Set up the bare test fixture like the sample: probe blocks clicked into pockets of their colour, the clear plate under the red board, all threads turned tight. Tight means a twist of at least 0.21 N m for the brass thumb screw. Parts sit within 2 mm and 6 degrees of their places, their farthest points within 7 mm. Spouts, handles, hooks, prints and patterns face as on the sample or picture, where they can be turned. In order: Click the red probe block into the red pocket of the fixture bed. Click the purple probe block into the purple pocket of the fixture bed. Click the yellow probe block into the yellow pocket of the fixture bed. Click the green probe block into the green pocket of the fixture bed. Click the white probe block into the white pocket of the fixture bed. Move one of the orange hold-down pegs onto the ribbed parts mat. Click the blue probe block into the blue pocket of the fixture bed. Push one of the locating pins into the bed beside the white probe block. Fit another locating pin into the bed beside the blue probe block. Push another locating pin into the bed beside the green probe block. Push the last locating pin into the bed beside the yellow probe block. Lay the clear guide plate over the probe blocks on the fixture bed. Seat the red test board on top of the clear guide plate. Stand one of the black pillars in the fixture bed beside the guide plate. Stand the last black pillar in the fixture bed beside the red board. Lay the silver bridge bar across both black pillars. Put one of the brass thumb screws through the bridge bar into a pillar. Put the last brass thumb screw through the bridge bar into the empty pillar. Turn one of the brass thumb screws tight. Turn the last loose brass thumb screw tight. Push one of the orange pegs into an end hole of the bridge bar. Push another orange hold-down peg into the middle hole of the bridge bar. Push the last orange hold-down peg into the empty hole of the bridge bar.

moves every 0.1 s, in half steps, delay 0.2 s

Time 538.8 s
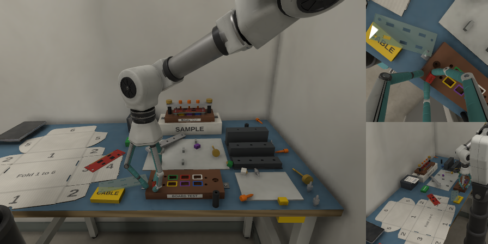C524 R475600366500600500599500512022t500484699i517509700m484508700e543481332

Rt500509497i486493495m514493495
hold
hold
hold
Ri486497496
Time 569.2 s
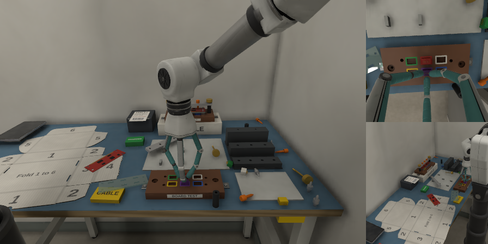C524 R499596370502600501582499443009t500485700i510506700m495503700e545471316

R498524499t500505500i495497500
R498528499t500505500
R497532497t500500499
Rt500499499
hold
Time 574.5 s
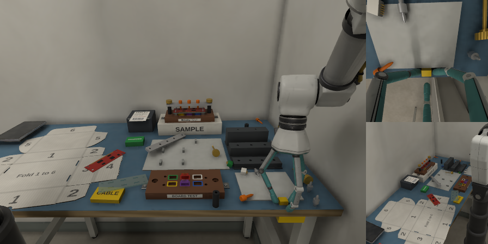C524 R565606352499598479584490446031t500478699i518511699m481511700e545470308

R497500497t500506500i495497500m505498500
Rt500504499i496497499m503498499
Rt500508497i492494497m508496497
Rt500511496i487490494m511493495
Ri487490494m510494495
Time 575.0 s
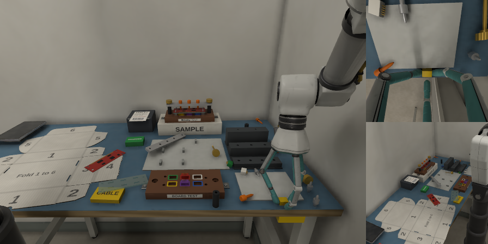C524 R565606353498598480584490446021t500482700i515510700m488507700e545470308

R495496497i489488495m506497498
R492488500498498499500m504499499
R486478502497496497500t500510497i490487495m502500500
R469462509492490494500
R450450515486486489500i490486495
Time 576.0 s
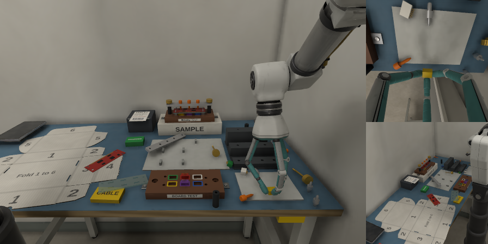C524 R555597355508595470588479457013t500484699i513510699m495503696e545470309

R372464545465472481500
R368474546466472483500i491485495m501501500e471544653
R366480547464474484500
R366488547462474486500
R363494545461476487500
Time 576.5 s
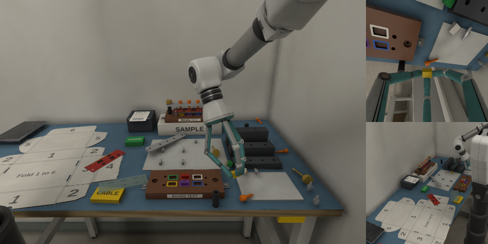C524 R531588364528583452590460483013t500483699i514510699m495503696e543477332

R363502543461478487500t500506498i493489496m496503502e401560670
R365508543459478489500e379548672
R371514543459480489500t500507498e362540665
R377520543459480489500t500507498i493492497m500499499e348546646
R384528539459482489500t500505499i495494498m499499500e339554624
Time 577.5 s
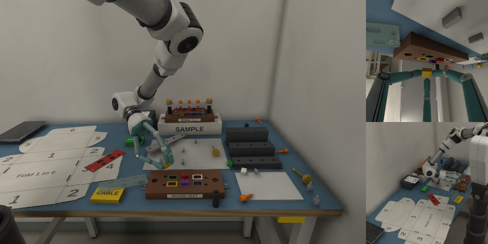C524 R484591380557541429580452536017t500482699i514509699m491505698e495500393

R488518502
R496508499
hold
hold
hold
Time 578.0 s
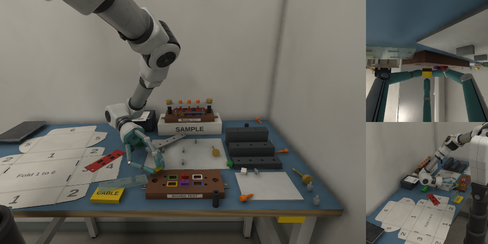C524 R478596382560533427578454543017t500483699i514510699m491505698e483508395

R498500499497500497500
R498504499494500495500
R496510499494500493500
R496512499493500492500e463518503
R494512500e464514505
R494510502
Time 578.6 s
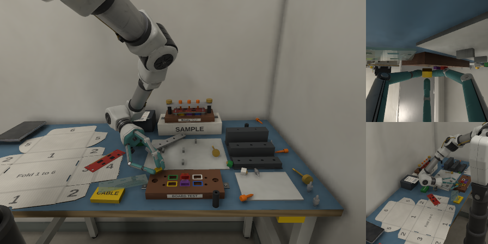C524 R478597382560531426577454544017t500483699i514510699m491505698e481510395

R494506502
R496502501
hold
Ri495492497m501500500
Rt500506499i493491497m502499499
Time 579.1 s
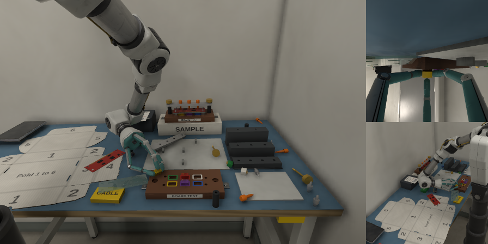C524 R477599383561527426576453545017t500483699i514510699m491505698e476512396

Rt500507498i492490496m504498498
Rt500508498i492488496
Rt500509497i490487495m505497498
Rt500504499i495494498m502499500
Rt500499500i500501500m499500500
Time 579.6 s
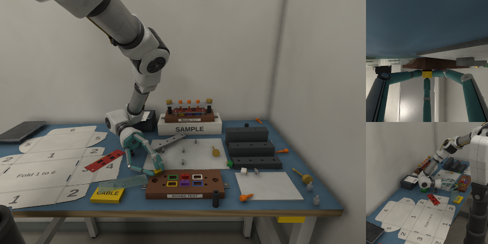C524 R477599383561527426576453545016t500483699i514510699m492505697e475512396

Ri501501500m499501500
Rt500498500i502500500m498501500
Rt500498500i502500500m498501500
Rt500497500i503501500m497502500
Rt500494500i505502500m491505501
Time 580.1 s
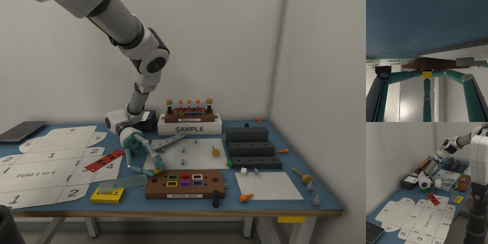C524 R477599383561528426576453545019t500481699i515511699m491505697e475512396

Rt500496500i505501500m490505502
Rt500496501m492505502
Rt500497501i503500500
Rt500497501i504500501m498501501
hold
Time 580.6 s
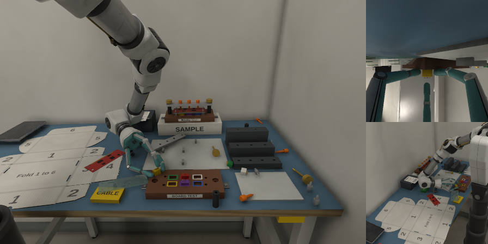C524 R477599383561527426576453545033t500477699i519513699m481511699e476512396

Rt500497501i504499501
Ri505499501
Rt500497501
Rt500497500
Rt500497500i506499501
R496494501t500497500
R495486504505500503500t500498501i505498501m501500500
R495474504511500509500t500499500
R495464504519500515500t500504499i496497499m505497499
R499458498528500523500t500503499i497501499m500500499
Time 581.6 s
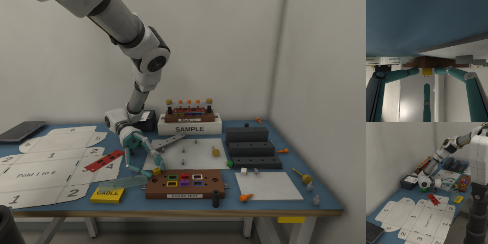C524 R477598383561529426576453545039t500473700i523512700m479512700e476511396

R502458493533500528500t500502500m499500500
R505460490536502531500
R505464488536502531500
R505468488539502532500
R505470488539502532500
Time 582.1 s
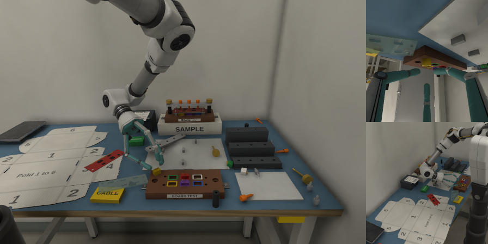C524 R477592384554553435584458536035t500476699i521512699m479512699e493497395

R506474486539502532500
R506476486539502532500
R508480485538500530500
R508482485538500530500
R508486485536500531500
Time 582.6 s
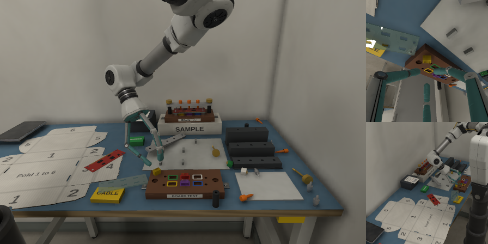C524 R478589382538580454592470525035t500476699i521512699m479512700e515484384

R508488485537502533500
R508492485537502533500
R508494485539502532500
R508496485538500530500
R509496487535500527500
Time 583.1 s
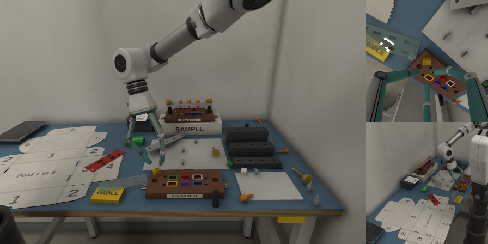C524 R478588381518596478597486518035t500476699i521512699m479512700e532477363

R505498488528500523500
R502498493520500517500
R499498496512500511500
hold
hold
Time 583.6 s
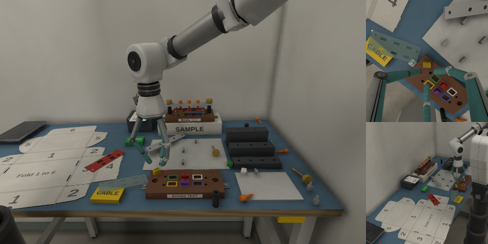C524 R479588381502600498599499516035t500476699i521512699m479512700e542474340

hold
hold
R497510497
R496522499500502500500
R496536499
R494544502500504500500
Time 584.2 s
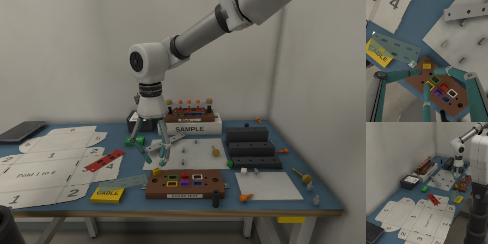C524 R479588381500600500599500516035t500476699i521512699m479512700e543474337

R494544502
R496540499
R496528499e495508512
R497518497e498502507
R498508499502500499500
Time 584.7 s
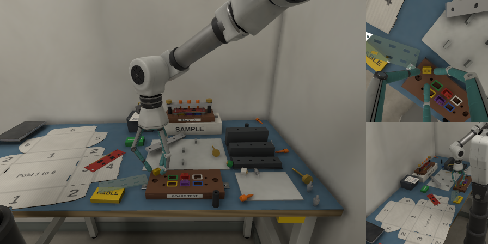C524 R478597381500600500599500515035t500476699i521512699m479512700e541477341

hold
R498500499
hold
hold
Rt500506500i495498500m505498500
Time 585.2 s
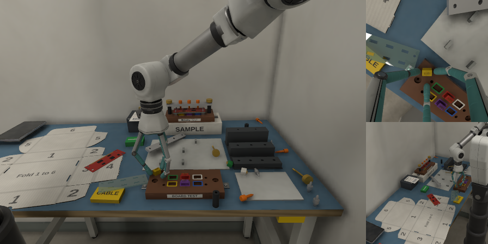C524 R478600381500600500599500515035t500476699i521512699m479512700e541478343

Rt500510500i491495500
Rt500505500i496498500m505498500
Ri500499500m504497500
Rt500502499i498498499m501499499
Rt500507498i492495498m505497498
Rt500511497i487492496m509495496
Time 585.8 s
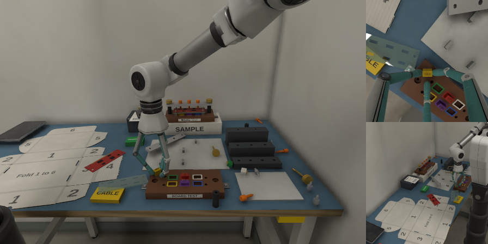C524 R478600381500600500599500515024t500482700i517511700m485509700e541478343

Rt500512497i485490495m512493496
R498494499500502500500i488488495
R499488496500504500500t500511497i489485495
R502480493502508499500i490485495m503499499
R505472490502516499500i490484495
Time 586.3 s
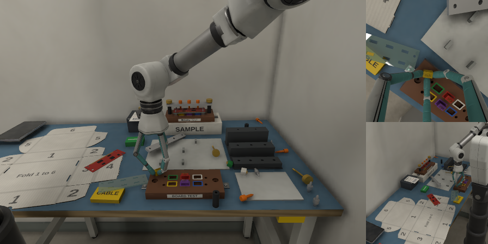C524 R478600381500600500599500514012t500485699i512513699m495503696e541478343

R510470484502526499500
R515474479504534499500
R520480471504540499500i491484494
R524484468504544499500
R525490465504546501500
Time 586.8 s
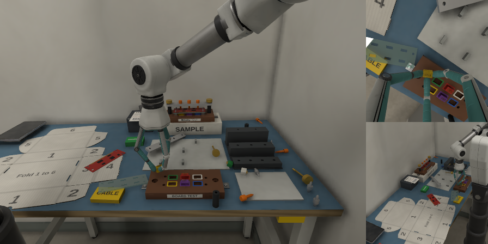C524 R480595380500600501600500501012t500485699i513512699m495503696e543476337

R526494467504546501500
R526498467504546501500i490484495m502500499
R522502468504544501500
R519508471504540501500
R514516477504534501500
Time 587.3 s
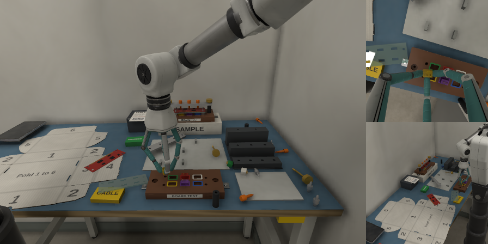C524 R486593373501600504595501470012t500485699i514511699m496503695e545474325

R511520482504526501500
R505520490502516499500
R503514495i489484494m501500500
R499508498500504500500
hold
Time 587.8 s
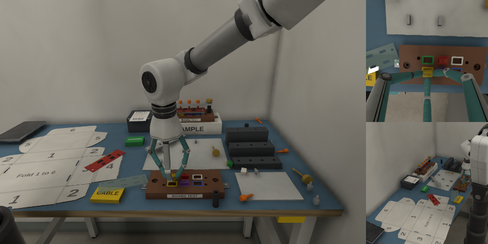C524 R489597369501600507586503449012t500485699i515510700m496503695e545473319

hold
hold
R495500497
R494502495499500498500m499500500
R493504496
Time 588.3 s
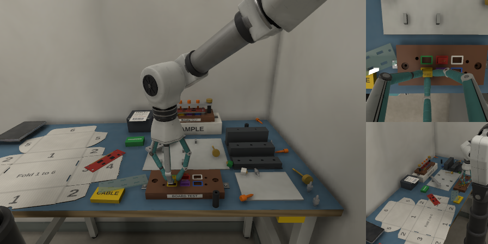C524 R489598369501600507585503448013t500485699i515510699m496503696e545474320

R493506496498500499500t500511496i488485494m502498499
R495506497
R498508499
R498506499i489484494m500501500
R498506499
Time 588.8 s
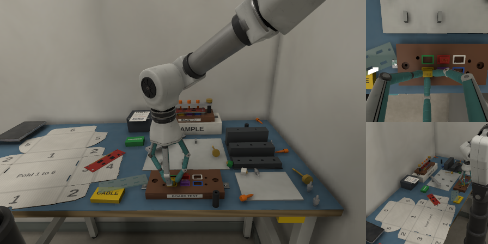C524 R489599369502600506585501448012t500485699i515510699m496502695e545475322

hold
Ri488486494m502498499
hold
Ri489485495m500499500
hold
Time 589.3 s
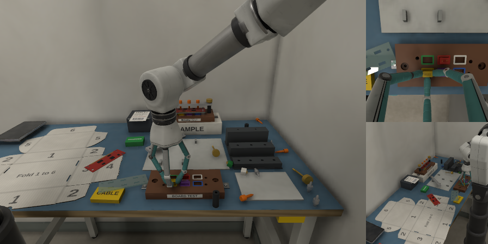C524 R489601369502600506585501447012t500485699i515510699m496503695e545475323

hold
Rt500506499i494492498
Rt500499500i499500500
Ri501500500m499500500
Rt500499500i501500500m498501500
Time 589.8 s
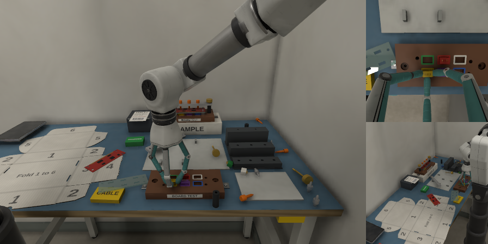C524 R489601369502600506585501447013t500484699i516510700m496503695e545475323

Rt500498500i502500500m498502500
Rt500497500i503501500m497502500
Rt500495500i505502499m491505502
Ri506502499m490506503
Rt500498500i506502500m491505503
